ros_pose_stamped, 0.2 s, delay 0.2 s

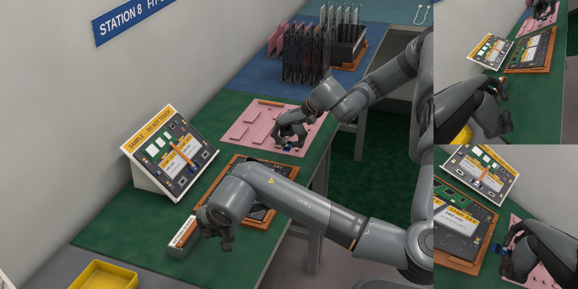R 451 -37 55, 0 -1 -100, 96 -28 1, 6, tips 17 30 108, 25 60 110, 6 45 64, -14 42 56. L 501 428 76, 0 -1 -100, -70 71 0, 9, tips 17 -28 107, 26 -64 109, 6 -44 74, -13 -40 66. Base. Camera 184 1219 869, 31 -79 -53, -94 -34 -5
right_pose: {position: {x: 0.4513, y: -0.0372, z: 0.0551}, orientation: {x: 0.799, y: 0.601, z: -0.002, w: 0.005}}
right_gripper: {position: 0.0056}
right_thumb: {thumb_x: 0.0167, thumb_y: 0.0303, thumb_z: 0.1077}
right_index: {index_x: 0.0251, index_y: 0.0600, index_z: 0.1100}
right_middle: {middle_x: 0.0056, middle_y: 0.0449, middle_z: 0.0635}
right_ring: {ring_x: -0.0135, ring_y: 0.0423, ring_z: 0.0562}
left_pose: {position: {x: 0.5008, y: 0.4279, z: 0.0764}, orientation: {x: 0.378, y: -0.926, z: 0.002, w: 0.001}}
left_gripper: {position: 0.0092}
left_thumb: {thumb_x: 0.0173, thumb_y: -0.0282, thumb_z: 0.1075}
left_index: {index_x: 0.0255, index_y: -0.0643, index_z: 0.1089}
left_middle: {middle_x: 0.0056, middle_y: -0.0437, middle_z: 0.0744}
left_ring: {ring_x: -0.0131, ring_y: -0.0405, ring_z: 0.0664}
base: {forward: 0.0000, left: 0.0000, turn_left: 0.000}

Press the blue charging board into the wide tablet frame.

right_pose: {position: {x: 0.4566, y: 0.0815, z: 0.0525}, orientation: {x: 0.798, y: 0.603, z: 0.001, w: 0.002}}
right_gripper: {position: 0.0000}
right_thumb: {thumb_x: 0.0190, thumb_y: 0.0430, thumb_z: 0.1023}
right_index: {index_x: 0.0241, index_y: 0.0471, index_z: 0.1025}
right_middle: {middle_x: 0.0056, middle_y: 0.0449, middle_z: 0.0634}
right_ring: {ring_x: -0.0134, ring_y: 0.0421, ring_z: 0.0565}
left_pose: {position: {x: 0.5008, y: 0.4279, z: 0.0758}, orientation: {x: 0.378, y: -0.926, z: 0.003, w: 0.002}}
left_gripper: {position: 0.0097}
left_thumb: {thumb_x: 0.0174, thumb_y: -0.0283, thumb_z: 0.1075}
left_index: {index_x: 0.0259, index_y: -0.0643, index_z: 0.1089}
left_middle: {middle_x: 0.0056, middle_y: -0.0437, middle_z: 0.0745}
left_ring: {ring_x: -0.0132, ring_y: -0.0405, ring_z: 0.0665}
